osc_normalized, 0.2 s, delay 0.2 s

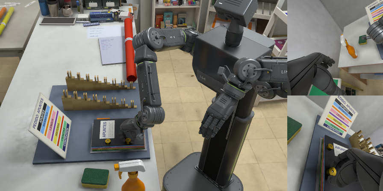R 556 -68 62, 0 0 -100, 35 -94 0, 16, tips 11 24 104, 20 53 105, 5 52 105, -8 36 48, -18 34 44. L 443 223 306, 0 0 -100, -100 0 0, 81, tips 13 10 103, 18 -89 104, 3 -90 105, -11 -90 102, -24 -88 86. Base. Camera 1039 564 990, -50 -56 -66, -75 66 1

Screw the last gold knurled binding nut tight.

[0.001, -0.004, -0.005, 0.006, 0.010, 0.467, 0.52, 0.001, -0.011, 0.002, 0.005, 0.013, 0.001, 0.000, 0.013, 0.006, 0.000, 0.000, 0.000, 0.000, 0.000, 0.000, 0.000, 0.000, 0.000, 0.000, 0.000, 0.000, -1.00, 0.000, 0.000, 0.000, 0.000, 0.000, 0.000, 0.000, 0.000, 0.000, 0.000, 0.000, 0.000, 0.000, 0.000, 0.000, 0.000, 0.000, 0.000]
